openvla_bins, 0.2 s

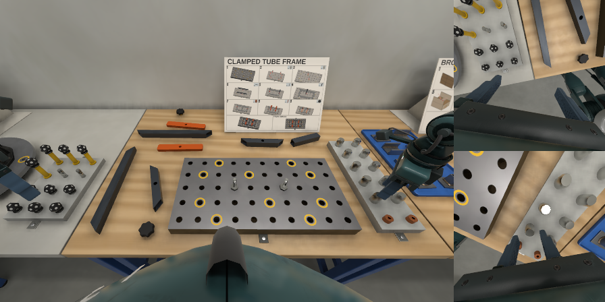R 434 103 483, 0 71 71, 71 -50 50, 42. L -431 63 358, 0 71 71, 90 31 -31, 110. Base. Head 0 45. Camera 1351, 0 -71 -71

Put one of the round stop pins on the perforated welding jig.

128 132 131 127 126 127 97 128 128 128 128 128 128 255 128 128 128 128 128
